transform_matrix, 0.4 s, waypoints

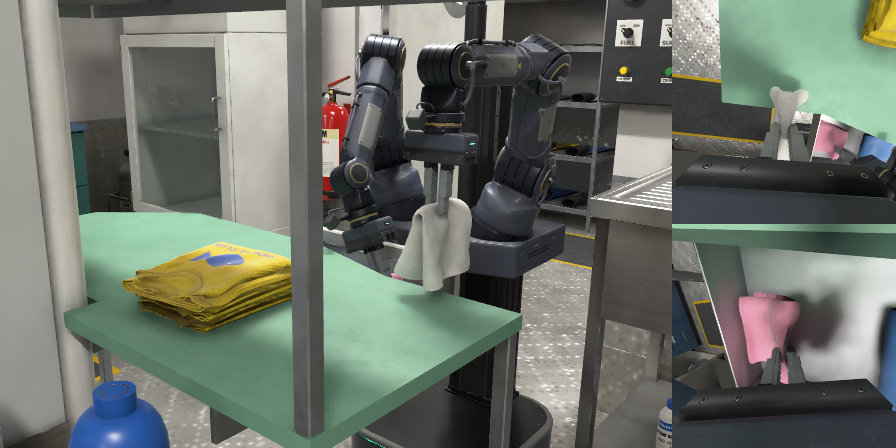R 439 90 789, 1 43 -90, -2 -90 -43, 9. L 595 316 1008, 5 0 -100, 3 -100 0, 12. Base. Camera 1520 923 1267, -72 -64 -26, -67 75 0
right matrix: 1.000 -0.017 0.005 0.439 -0.018 -0.903 0.428 0.090 -0.003 -0.428 -0.904 0.789; gripper: 0.009
left matrix: 0.998 0.030 0.047 0.595 0.030 -1.000 0.000 0.316 0.047 0.001 -0.999 1.008; gripper: 0.012
base: 0.000 0.000 0.000

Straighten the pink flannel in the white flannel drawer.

right matrix: 1.000 -0.015 0.009 0.438 -0.017 -0.939 0.344 0.080 0.003 -0.344 -0.939 0.796; gripper: 0.004
left matrix: 0.998 0.030 0.047 0.595 0.030 -1.000 0.001 0.316 0.047 0.001 -0.999 1.008; gripper: 0.006
